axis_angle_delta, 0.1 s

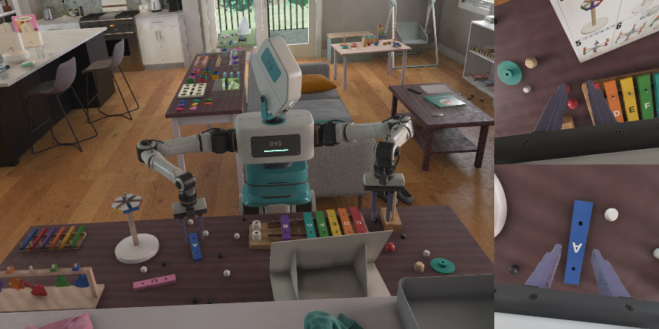R 361 -352 789, 0 0 -100, -24 97 0, 55. L 495 350 934, 0 0 -100, -16 -99 0, 37. Base. Camera 1806 -52 1830, -89 -4 -45, -1 100 -7

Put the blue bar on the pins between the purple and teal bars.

right position: 0.0 0.0 -1.8
left position: 0.0 0.0 0.0
base: 0.0 0.0 0.0
